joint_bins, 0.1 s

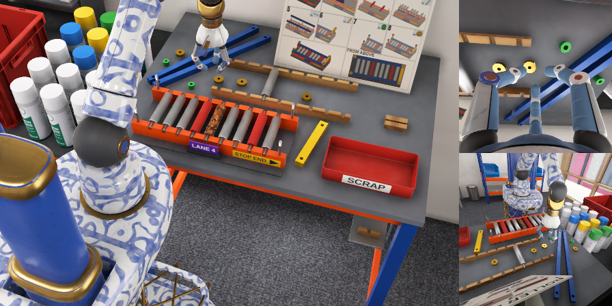R joints -1 45 -4 83 4 52 -71, 600 -17 68, 0 0 -100, 39 92 0, 35, tips 0 -26 146, 22 13 146, -21 12 147. Torso joints 539. Base. Camera -529 -518 1077, 61 25 -75, 36 -93 -1

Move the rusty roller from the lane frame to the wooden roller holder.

134 115 131 149 125 119 113 66 128 128 128 128 128 128 128 128 128 128 128 128 128
